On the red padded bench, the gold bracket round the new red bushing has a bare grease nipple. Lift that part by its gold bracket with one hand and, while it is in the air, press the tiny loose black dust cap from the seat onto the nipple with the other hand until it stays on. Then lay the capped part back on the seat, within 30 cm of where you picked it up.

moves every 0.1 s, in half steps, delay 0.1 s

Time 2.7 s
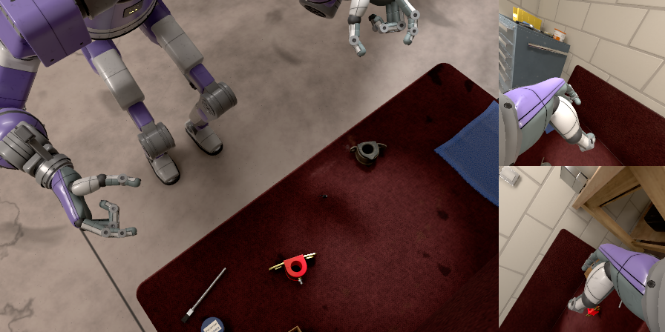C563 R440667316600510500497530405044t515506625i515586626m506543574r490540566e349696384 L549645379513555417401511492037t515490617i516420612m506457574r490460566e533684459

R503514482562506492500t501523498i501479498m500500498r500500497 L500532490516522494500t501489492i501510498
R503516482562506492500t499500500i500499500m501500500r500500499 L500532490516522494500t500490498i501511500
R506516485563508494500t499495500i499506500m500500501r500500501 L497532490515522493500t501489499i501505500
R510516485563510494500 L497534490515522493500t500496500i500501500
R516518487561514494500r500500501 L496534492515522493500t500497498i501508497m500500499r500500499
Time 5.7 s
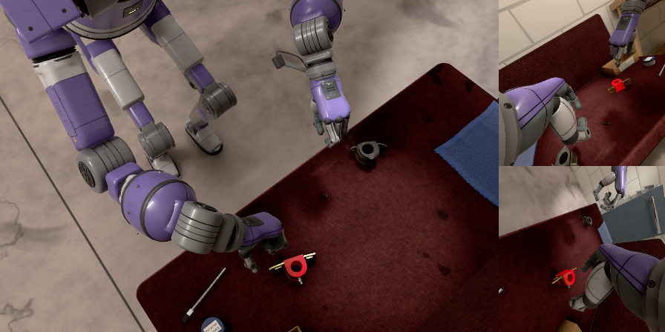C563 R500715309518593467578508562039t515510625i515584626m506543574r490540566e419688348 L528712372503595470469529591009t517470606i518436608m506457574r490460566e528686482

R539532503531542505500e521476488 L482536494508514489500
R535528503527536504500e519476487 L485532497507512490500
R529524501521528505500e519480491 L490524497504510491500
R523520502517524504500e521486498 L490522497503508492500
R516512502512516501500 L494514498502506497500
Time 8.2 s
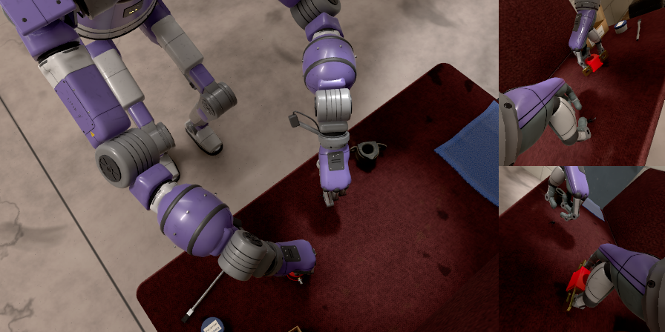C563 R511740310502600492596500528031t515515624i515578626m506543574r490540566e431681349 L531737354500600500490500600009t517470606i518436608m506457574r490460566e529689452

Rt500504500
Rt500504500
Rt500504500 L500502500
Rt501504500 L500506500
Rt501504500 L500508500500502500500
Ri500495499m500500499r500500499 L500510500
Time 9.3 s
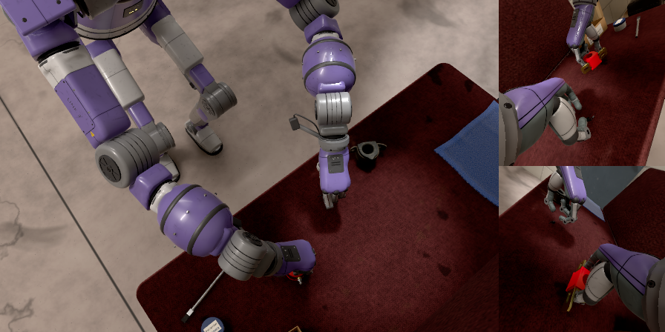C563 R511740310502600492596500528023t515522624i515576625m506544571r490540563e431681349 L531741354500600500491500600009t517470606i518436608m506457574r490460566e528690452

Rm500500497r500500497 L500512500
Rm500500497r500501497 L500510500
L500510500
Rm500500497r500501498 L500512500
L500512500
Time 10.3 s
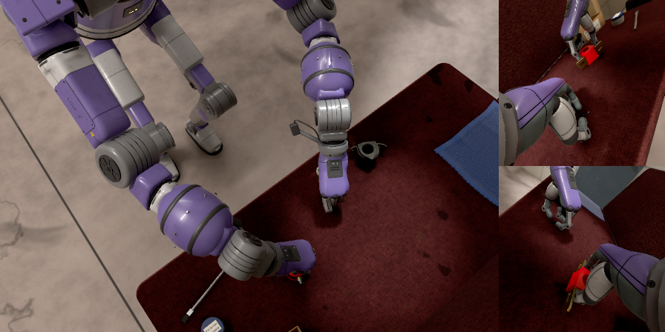C563 R511740310502600492596500528024t515522624i515576625m506545563r490542556e431681349 L532747354500600500492500600009t517470606i518436608m506457574r490460566e526691451

L500510500
L500510500
L500500500
hold
hold
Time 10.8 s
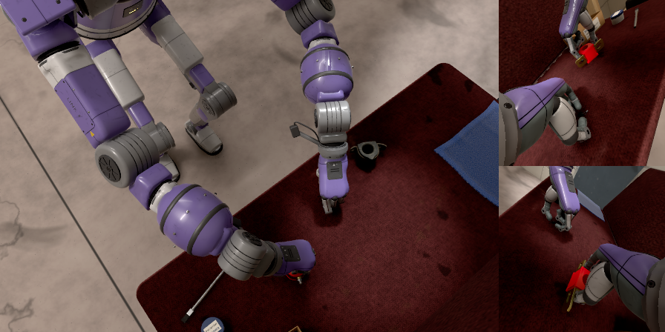C563 R511740310502600492596500528024t515522624i515576625m506545563r490542556e431681349 L532748353500600500492500600009t517470606i518436608m506457574r490460566e526691451

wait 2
Li500499500
Rt501515497i502485498r500501500 Lt500498500i500501500
Rt500508498i501493499 Lt500495500i500505500
hold
Ri500491499 Li500505500
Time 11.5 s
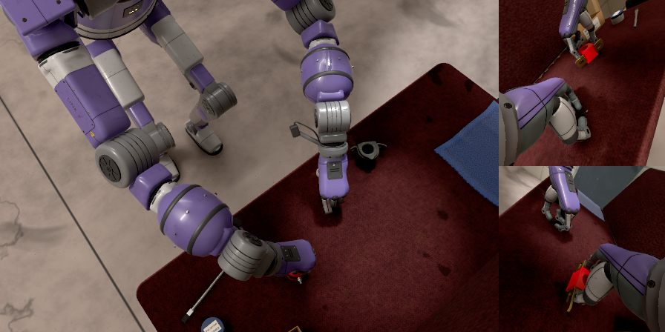C563 R511740310502600492596500528025t515521624i515577625m506545563r490543556e431681349 L532748353500600500492500600005t517467606i518439608m506457574r490460566e526691451

Rt501511498i501489498 Li500505500
Rt501513498i501487498 Lt500499500i500505500
Rt501514497i502486498 Lt500498500i500505500
Rt501516497i502484498 Lt500497500i500505500
Rt501518496i502483497 Lt500500499i500501499
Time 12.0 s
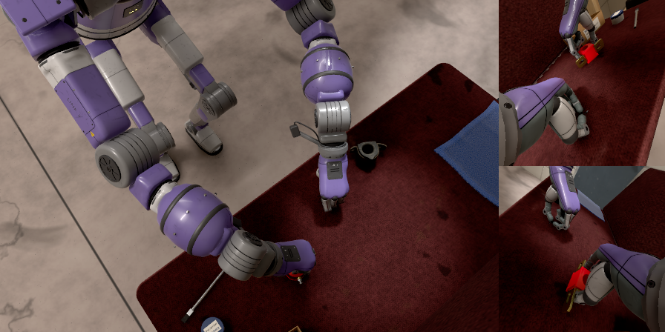C563 R511740310502600492596500528024t514521624i515576625m506545563r490543556e431681349 L532748353500600500492500600000t517465607i519445608m506457574r490460566e526691451

Lt501497497i501503497m500500499r500500498
Rt501513498i501487498 Lt501493495i501506495m500500497r500500497
Rt501508499i500493499 Lt501492496i501507496r500500497
Lt501492496i502508496m500500497r500500497
Lt501492497m500500497r500500497
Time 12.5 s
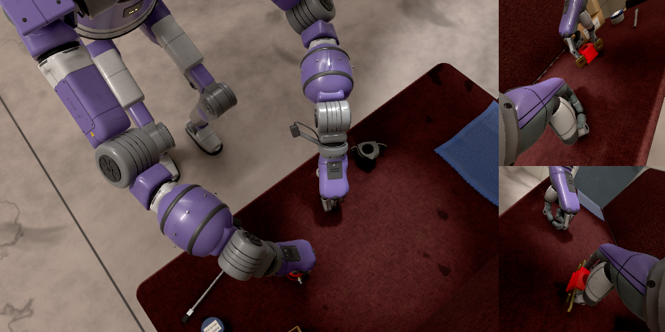C563 R511740310502600492596500528025t514521624i515576625m506545563r490543556e431681349 L532748354500600500492500600000t518463605i519446607m506457571r490460563e526691451

Ri501492499 Lm500500497r500500497
Li500508496m500500497r500500497
hold
Lm500500497r500499497
R500494500t501510498i501490499 L499496502
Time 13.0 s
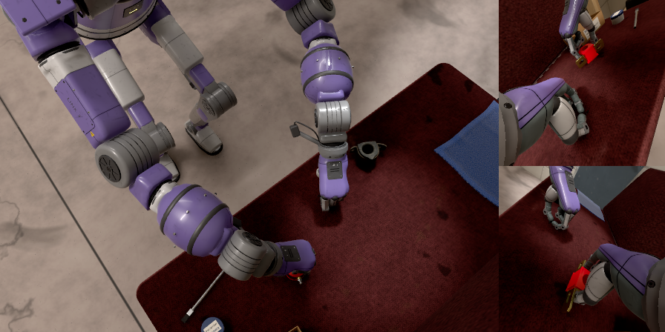C563 R511740310502600492596500528025t515521624i515577625m506545563r490543556e431681349 L532748353500600500492500600000t518464606i520446607m506457567r490460559e526691451

R500486500t501512497i501489498 L499488502m500500497
R500478500t501514497i501487498 L500480500t501491495m500499498r500499499
R500474500t501515497i501485497 L501476498498502499500
R499472502502498497500t501517496i502483497 L501474498497502500500
R497474508505496496500t501518496i502482497 L500472497495504504500
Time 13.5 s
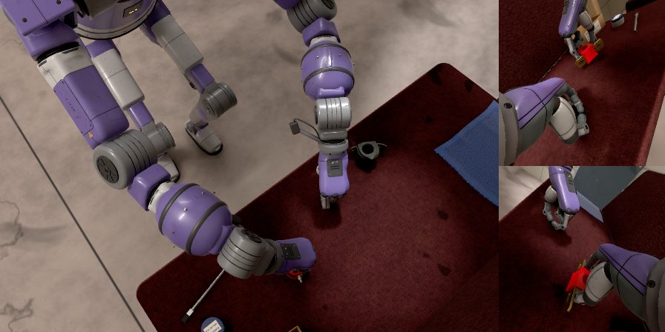C563 R511735310502600492596500528024t515521624i515576625m506545563r490543556e429681348 L532744354500600499493501600000t518464606i520447607m506456563r490458556e527690452

R495472514509494491500 L497472493491506506500
R495474521512490486500 L495472489484510508500
R491476526518486481500 L492472487480514511500
R491478533522484479500 L492474484476516513500
R490478535522484479500 L492474484475516514500
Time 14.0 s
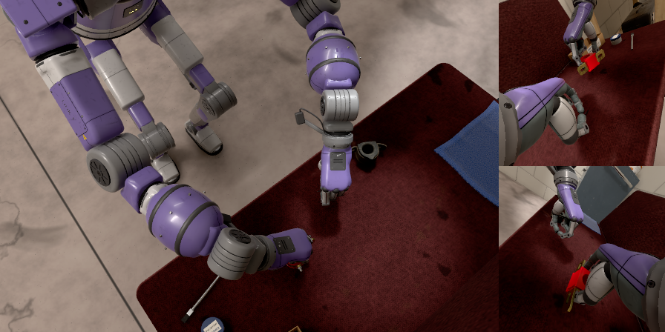C563 R510728315514599505592485536024t514522624i515576626m506545563r490543556e425684348 L530736351493599487501513599000t518464606i520447607m506456563r490458556e529689454

R489478536523484477500 L490472483472518515500
R489476536525482476500 L490472483471518514500
R489478536525482476500 L489474485471516514500
R489478536522482476500 L488474486471516514500
R489478536522484476500 L488476486469516512500
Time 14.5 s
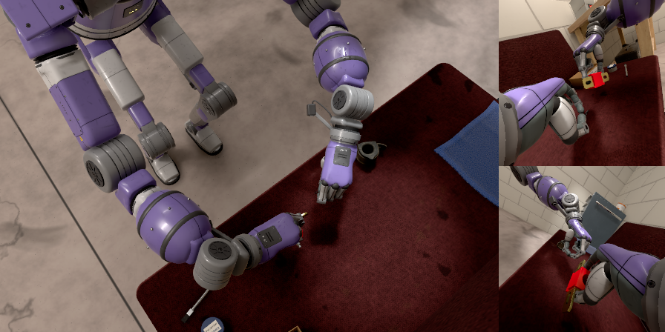C563 R507722326532590528580458544024t514521624i515576626m506545563r490543556e422688349 L527729345477591466513538592000t518464606i520447607m506456563r490458556e528690455

R488480538525484476500 L486476488467514511500
R488480538525482476500 L485476487469514510500
R488480538523482475500 L484478488469514510500
R488480538522484476500 L484478488467514511500
R488480538522484476500 L484480491466512510500
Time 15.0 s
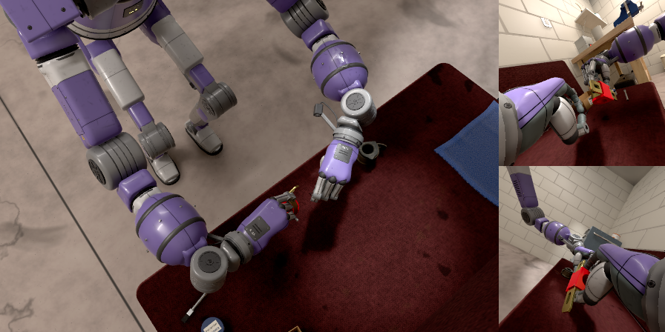C563 R505716337545573551560433543024t514521624i515576626m506545563r490543556e422690352 L522722341463575446519564575000t518464606i520447607m506456563r490458556e520697451

R488480538522484476500e502504504 L484480491467512508500
R490484532519486479500e498500499 L486484492473510508500
R490488527514488483500e498500499 L489486492475508507500
R495490521511492488500e500498500 L491490496482506504500
R496494512507496493500e500498497 L495494497490504503500
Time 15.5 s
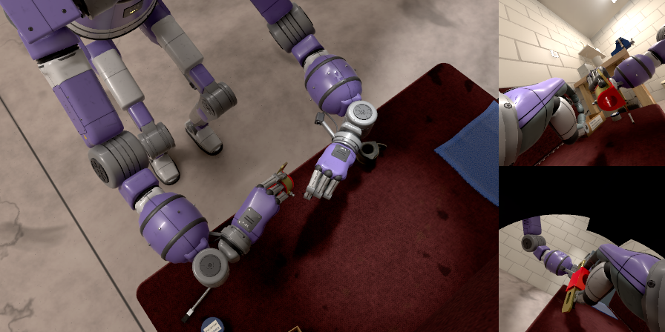C563 R502711346549554568541417537024t514521624i515576626m506545563r490543556e422691353 L518716338452555432519582553000t518464606i520447607m506456563r490458556e513700445

Re500498497 L497496498
R499500502501498498500
L500500500498500499500t502491495m500499499r500499499
hold
L500500500500500500500
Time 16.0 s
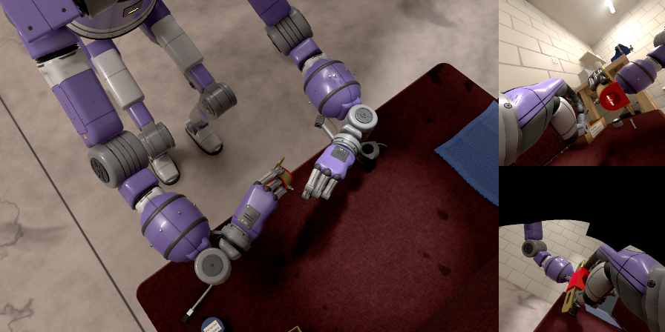C563 R502710348549551570538415535024t514521624i515576626m506545563r490543556e422690353 L518716338451553431519584550000t518464606i520447607m506455563r490457556e513700443

hold
Rt502518496
L493500503
L488500506500502500500
L483498510
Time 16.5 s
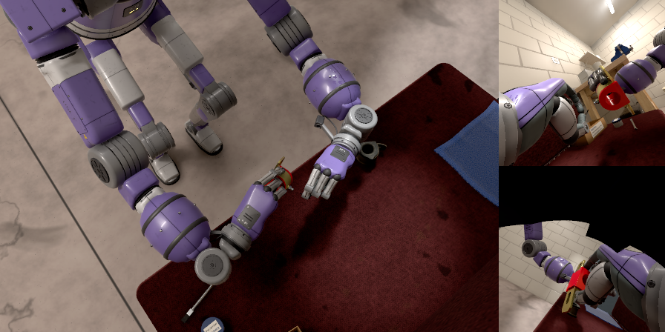C563 R502710348549551570538415535024t515521624i515576626m506545563r490543556e422690353 L517715338450553431519584551000t518464606i520447607m506455562r490457555e512700444

L480496511498504499500
L481496509
L487494505
L492492501
L494490498e507498507
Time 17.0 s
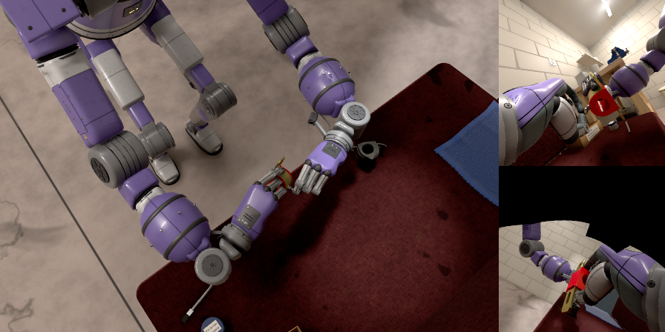C563 R502710348549551570538415536024t515521624i516576626m506545563r490543556e422690353 L513714340449553432521584550000t518464606i520447607m506455562r490457555e511702447

L494492498
L493492500
L492496501
L493500503
L493502503t503490494
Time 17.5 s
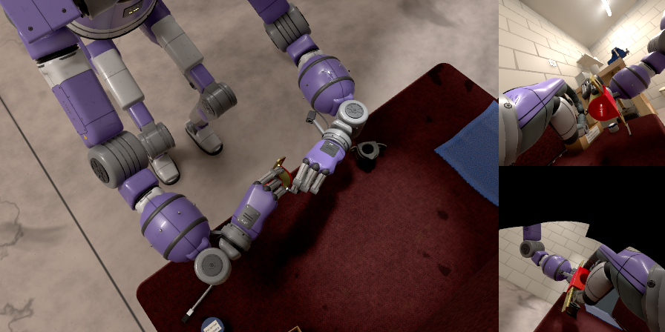C563 R502710348549551570538415536024t516521624i516576626m506545563r490543556e422691353 L511713340449553432521584550000t517464606i520446608m506455562r490457555e512702448

L495502504
L497500505
hold
L498496503
L497496500
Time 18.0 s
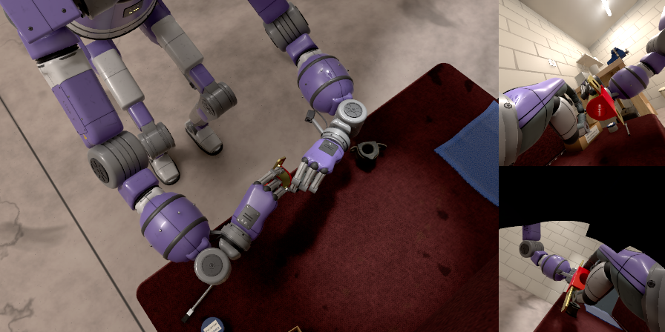C563 R502710348549551570538415536024t516521624i516575626m506545563r490543556e422691353 L511713341449553432521584550000t519464606i520446608m506455562r490457555e512702449

L496496499
L497498498t499493497i500507497
L498502499t499493497i500507497
L498504499i501506497
L499504502i500506497
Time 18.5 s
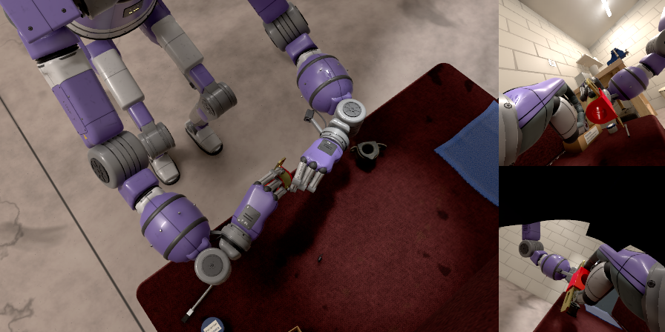C563 R502711348549551570538415535024t516521624i515575626m506545563r490543556e422691353 L510713341449553432521584550000t519461605i522450606m506455562r490457555e511702449

L498502503t500494498i497505498r500500501
Rt498518496i502484497 L498500503i496504498m500500501
Lt501493497i498505497m500501502r500501502
Li502507496
Lt502492496i502508495m500500501
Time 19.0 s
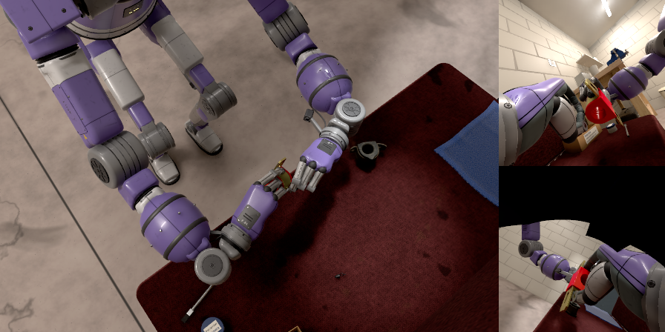C563 R502711347549551570538415535024t516521624i515575626m506545563r490543556e422690353 L510713341449553432521584550000t517460605i519450607m506456564r490458557e511702450

hold
Lt502491496m500499499r500499499
L502500501
L509496501t502496498i501503497m500500502r500500501
L517492500t501505500i500493499m500503505r500502506
R496500499497502498500e486502495 L528484498505496496500t500511501i498486500m500501509r500501507
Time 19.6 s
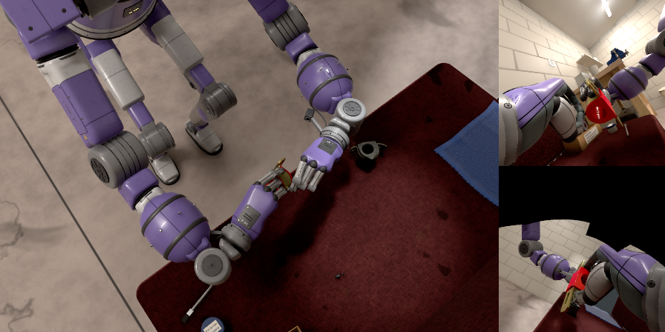C563 R502710348549551570538415535024t515521624i516575626m506545563r490543556e422691353 L511712342449553432521584550000t517459605i519449607m506455565r490458558e512702449

R492500497495504494500e476508495 L536480494511492495500t500512503i498487501r500501506
R486500495491506491500e470514501 L538478485517488490500t500507501m500499505r500501504
R485502497491508489500 L536478477522486486500
R483500496488510486500 L532478472525482486500
R483500496486510485500 L530478468526480484500i500501500
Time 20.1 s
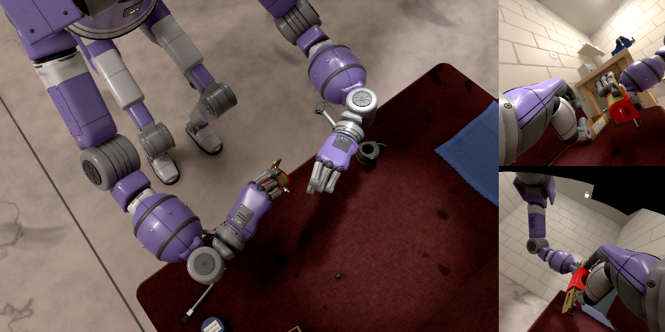C563 R499711347557552564534415539024t514521624i516575626m506545563r490543556e415694354 L521708338460566436522574563010t518471606i518435608m507456574r490460566e522695450

R486500492488512486500 L523478467526480484500
R489500495489512485500 L520478468526478484500
R492500494487512484500 L519478469526476487500
R493500495484510484500 L518478468526476487500
R498500496486510485500 L514480470525478486500
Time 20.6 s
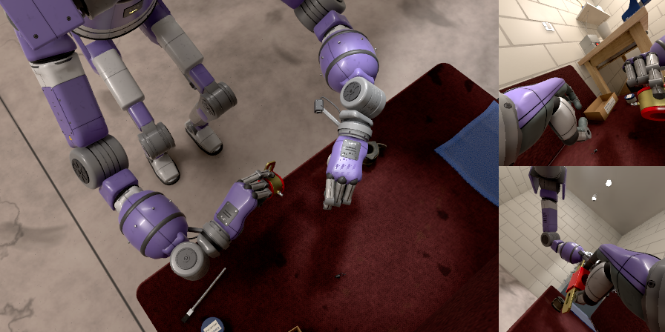C563 R497711344570550551527416547024t514521624i516575626m506545563r490543556e408699357 L528703330482584448516554583010t518471606i518436608m507456574r490460566e533682445

R501498496486512485500 L511480471524478487500
R501500496489510487500 L510484475520480489500
R501500496491508489500 L507486480517484490500
R502500497495506494500 L505492486512488494500
R503498500495502497500 L501496491506492495500
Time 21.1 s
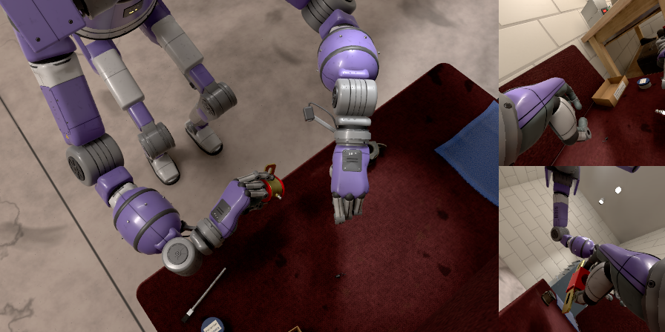C563 R497711343580546539522418553024t514521624i516575626m506545563r490543556e405701360 L531699324499593463506537593010t518471606i518436608m507456574r490460566e534677436

hold
L500500500
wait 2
L500500500
R500498500 L500504500502500501500
Re497514500 L500512500e500514497
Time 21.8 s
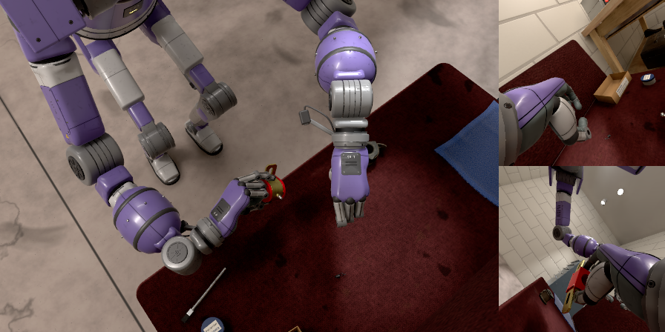C563 R497710343580546538521419555024t514521624i516575626m506545563r490543556e405701360 L532699323502594465504535594010t518471606i518436608m507456574r490460566e534677435

Re494524501 L500520500e497530498
R498498499e491532499 L500526500e495542497
Re491534496 L500528500e496546495
Re492540494 L498534499e499550494
R500498500t502518496e491546491 L500538500e501554496
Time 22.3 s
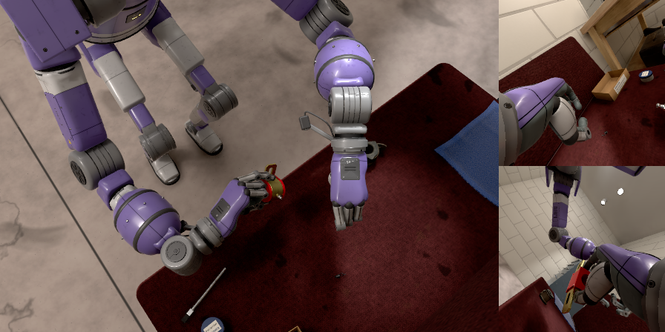C563 R497710343580547538521419555024t514521624i516575626m506545563r490543556e404709359 L532705323501594466504534594010t518471606i518436608m507456574r490460566e533688434

Re493546490 L500538500e503556495
Re495548489 L502540501e502558494
Re496546488 L501540498e502558494
Re496544488 L500538500e502556494
Re498542486 L500538500e502552497
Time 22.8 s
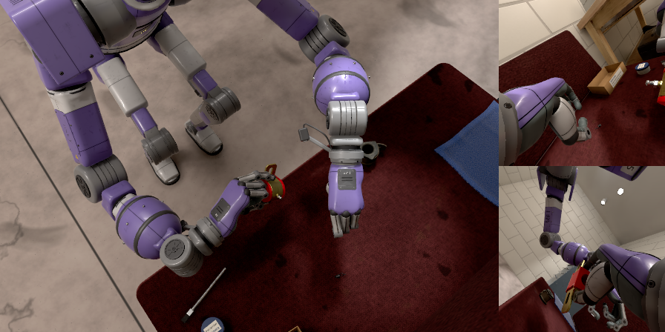C563 R497710343580547538522419555024t515521624i516575626m506545563r490543556e402721355 L532716323501594466504534594010t518471606i518436608m507456574r490460566e533703433

R500500500e499538487 L500536500e502548497
R500500500e500532490 L500530500e500542497
Re500526493 L499526502e497536498
R500500500e500520493 L500522500e497530498
Re501514496 L500516500e497522498
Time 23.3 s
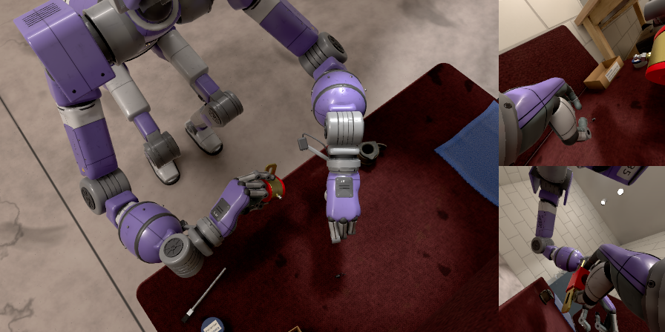C563 R497710343580547538521419555024t515521624i516575626m506545563r490543556e403729352 L532724323501594465504534594010t518471606i518436608m507456574r490460566e533713432

R500502500 L500508500e496514499
L500502500
hold
hold
L500504493503498500500
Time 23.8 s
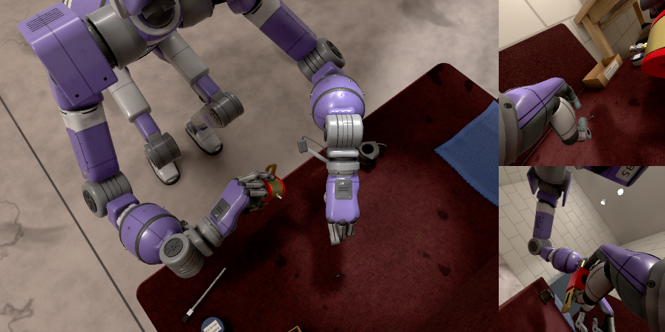C563 R497710343580546538521419555024t515521624i516575626m506545563r490543556e403730352 L532726323501594466504534594010t518471606i518436608m507456574r490460566e533715431

L502506484507498500500
L504512471515496503500
L507518459522494503500
L509528445528492502500
L510534438530490502500
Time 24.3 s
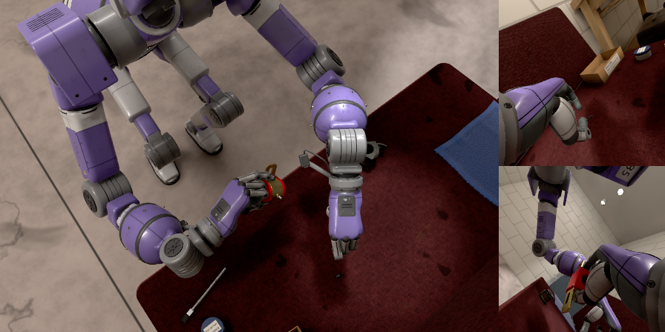C563 R497710343580546538521419555024t515521624i516575626m506545563r490543556e403730352 L534730315500598480499520598010t518471606i518436608m507456574r490460566e530710418

L508536444529492501500
L505532455524494500500
L504524471516494502500
L503514482507496500500
L503506492503498500500
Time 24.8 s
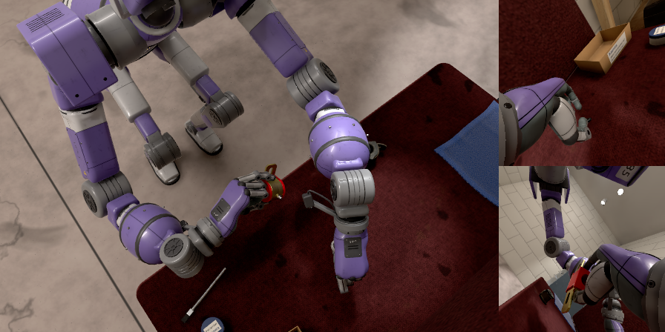C563 R497710343580546538521419555024t515521624i516575626m506545563r490543556e403730352 L535737305499600499493501600010t518471606i518436608m507456574r490460566e524700402

L502502497501500498500
hold
hold
hold
L500504500
L502508501
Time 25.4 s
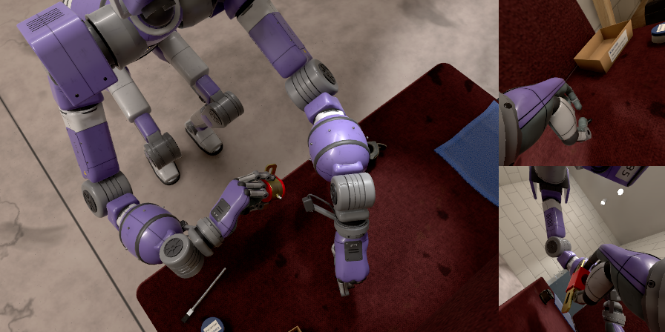C563 R497710343580546538521419555024t515521624i516575626m506545563r490543556e403730352 L535738305500600500493500600010t518471606i518436608m507456574r490460566e524700401

L502512501
L503512500
L503512500
L503510500500498500500
L503510500
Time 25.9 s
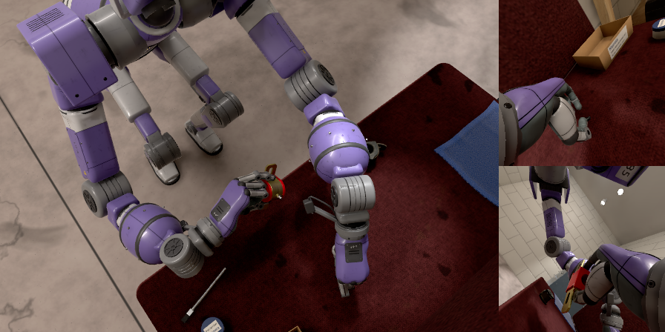C563 R497710343580546538521419555024t515521624i516575626m506545563r490543556e403730352 L536741305500600500493500600010t518471606i518436608m507456574r490460566e523700401

L502510501
L502512501
L503512500
L503512500
L502510501
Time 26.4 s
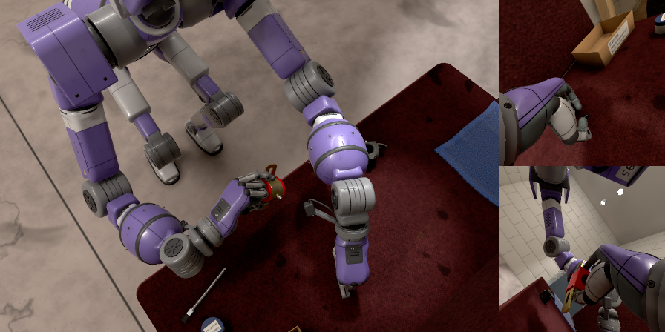C563 R497711343580546538521419555024t515521624i516575626m506545563r490543556e403730352 L537744305500600500492500600010t518471606i518436608m507456574r490460566e523701401

L500512500
L500512500
L500512500
L500510500
L500512500
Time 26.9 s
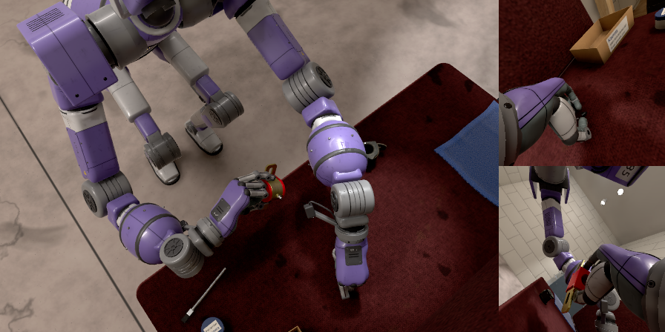C563 R497711343580546538521419555024t515521624i516575626m506545563r490543556e403730352 L537747305500600500492500600010t518471606i518436608m507456574r490460566e522702401

L500512500
L500512500
L500498500
Li500499501
Rt503518496i501484496
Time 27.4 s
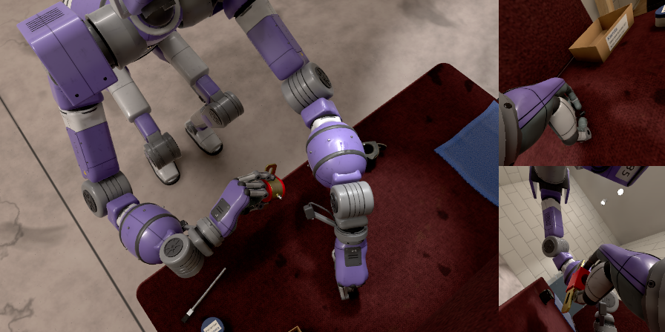C563 R497711343580546538521419555024t515521624i516575626m506545563r490543556e403730352 L537748305500600500492500600010t518471606i518436608m507456574r490460566e522702401

hold
hold
hold
Rt499518496 L499500502
Lt500497500i500503500
